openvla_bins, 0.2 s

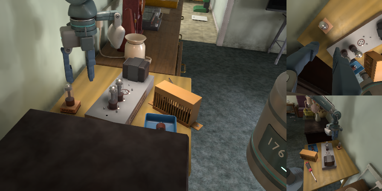R -164 -59 715, -4 83 56, 93 -18 32, 44. Base. Camera 519, 7 -83 -56

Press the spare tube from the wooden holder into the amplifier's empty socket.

99 128 141 129 119 123 124 128 128 128
